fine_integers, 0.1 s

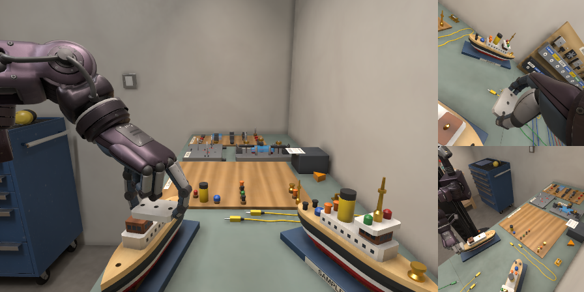R 137 -597 188, 1 -1 -100, 39 -92 2, 53, tips 13 7 105, 20 72 106, 5 72 105, -8 36 47, -19 35 42. Base. Camera -66 -860 357, 77 58 -26, 60 -80 -1
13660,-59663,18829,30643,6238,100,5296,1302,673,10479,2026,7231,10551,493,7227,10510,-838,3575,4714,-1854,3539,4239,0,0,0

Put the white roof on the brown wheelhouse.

13643,-59825,18740,30656,6240,109,3834,1425,2572,10275,1959,6310,10546,470,6306,10395,-852,3503,4792,-1825,3543,4226,320,2532,0
